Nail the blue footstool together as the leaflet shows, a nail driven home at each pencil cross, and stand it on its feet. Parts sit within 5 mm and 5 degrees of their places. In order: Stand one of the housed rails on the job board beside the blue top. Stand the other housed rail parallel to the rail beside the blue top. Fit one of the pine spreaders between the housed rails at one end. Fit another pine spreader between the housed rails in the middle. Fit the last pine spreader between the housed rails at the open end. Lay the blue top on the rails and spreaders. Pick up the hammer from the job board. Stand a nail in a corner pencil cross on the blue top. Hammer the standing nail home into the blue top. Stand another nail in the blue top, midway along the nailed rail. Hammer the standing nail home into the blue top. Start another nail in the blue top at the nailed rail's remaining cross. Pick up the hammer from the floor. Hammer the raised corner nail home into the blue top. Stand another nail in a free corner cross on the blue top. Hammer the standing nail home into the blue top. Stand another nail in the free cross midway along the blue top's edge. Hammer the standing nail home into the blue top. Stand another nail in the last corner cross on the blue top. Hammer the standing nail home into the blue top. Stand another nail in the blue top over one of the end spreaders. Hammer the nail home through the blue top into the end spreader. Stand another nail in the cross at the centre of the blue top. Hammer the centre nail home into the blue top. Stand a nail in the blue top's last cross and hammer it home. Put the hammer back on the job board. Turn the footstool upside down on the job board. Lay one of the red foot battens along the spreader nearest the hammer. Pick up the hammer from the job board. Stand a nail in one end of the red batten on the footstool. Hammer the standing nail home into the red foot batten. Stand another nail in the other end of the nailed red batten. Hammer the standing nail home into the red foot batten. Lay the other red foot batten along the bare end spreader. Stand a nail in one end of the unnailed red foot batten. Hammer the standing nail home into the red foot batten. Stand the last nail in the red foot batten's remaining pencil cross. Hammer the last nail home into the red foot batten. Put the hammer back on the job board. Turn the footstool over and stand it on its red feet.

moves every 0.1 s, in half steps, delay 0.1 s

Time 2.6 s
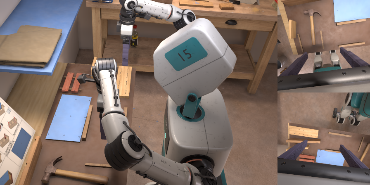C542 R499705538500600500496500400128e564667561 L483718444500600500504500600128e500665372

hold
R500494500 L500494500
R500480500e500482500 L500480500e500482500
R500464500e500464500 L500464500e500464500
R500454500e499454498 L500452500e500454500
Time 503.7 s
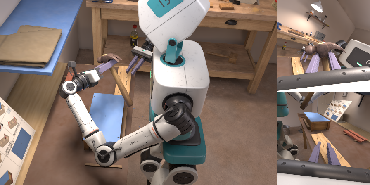C542 R504769589450534421415500553024e594752593 L482710529563499578551425458031e485742426

L432628503438500423500e493492511
L432632503445500433500e493492530
L461580502467500462500e493494525
L490522503
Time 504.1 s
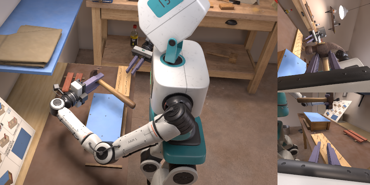C542 R504769589450534421415500553024e594751593 L468737530563499578501400498031e484741430

L503496501
hold
L500498500
Le493490492
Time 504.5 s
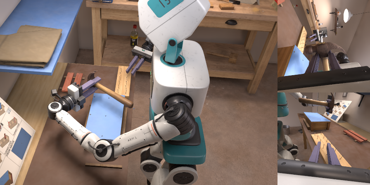C542 R504769589450534420415500553024e594752593 L468737530563500578500400500031e484740430

Le487480485
Le486474483
hold
Le494488494
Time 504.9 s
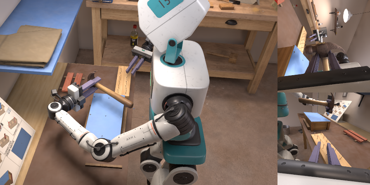C542 R504769589450534420415500553024e594752593 L468737530563500578501400500031e482736427

L500498500499500498500
hold
hold
L499460496535502491500e521540533
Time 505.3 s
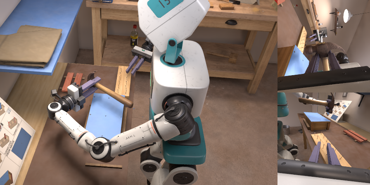C542 R504769589450534420415500553024e594752593 L468737530563500578500400500031e481735427

L496430493562502483500e540566567
L496452493546500485500e532548555
L500500500511500494500e514518523
L508610518465500501500
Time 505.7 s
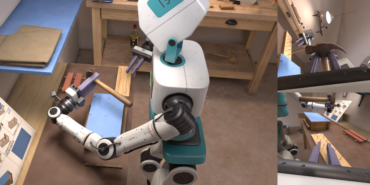C542 R504769589450534420415500553024e594752593 L467728529562472573492405471031e487745436

L517712532427500502500
hold
L494424489525498500500
L483342472560500496500e502506499
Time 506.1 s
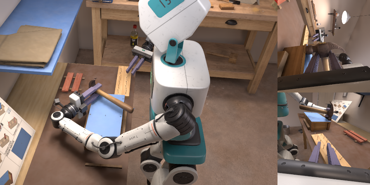C542 R505768589450534421415499553024e594752593 L470749532563494578494400497031e488746437

L485354478547500498500
L507516502492500501500
L516696531433500500500
L510676524441500500500
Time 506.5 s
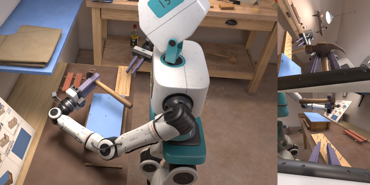C542 R504769589450534420415500553024e594752593 L468739531562483576492402484031e488746437

L494432489523500499500e499496496
L485342473554500498500e498498494
L485356480547500498500e495494504
L506516500494500500500e499500498
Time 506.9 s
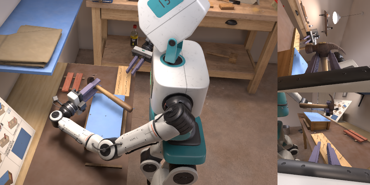C542 R504769589450534420415500553024e594752593 L467730529562475574492404474031e487745437

L515694529437500499500e504502499
L512676524443500499500e501502504
L495434491523500499500e502502499
L485342473554498498500e501504497
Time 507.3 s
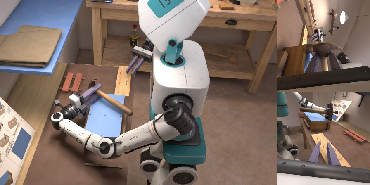C542 R505768589450534421415500553024e594752593 L469749532563493578493400496031e488746436

L486356477547500498500
L506516500494502502500
L516694531435500500500
L510674526443500499500
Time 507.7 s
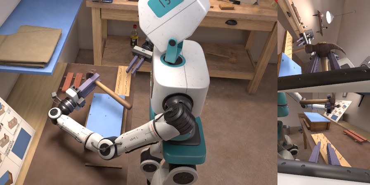C542 R504769589450534420415500553024e594752593 L468739531563483576492402484031e488746437

L494434489523500499500e498498494
L488358475540498502500e493496479
L491404486502500512500
L506508498461500517500
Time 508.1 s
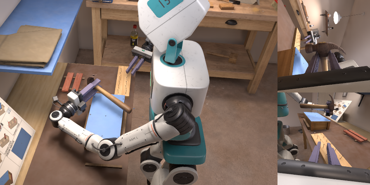C542 R504769589450534420415500553024e594752593 L467733530563482576494402482031e486743433

L503524501473498508500
hold
hold
L502496499
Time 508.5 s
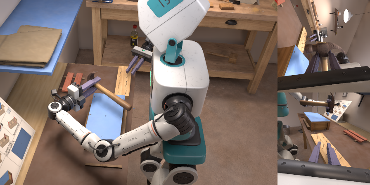C542 R504769589450534420415500553024e594752593 L468737530563500578500400500031e484741431

hold
hold
Le491488492
Le484476484
Le483470480
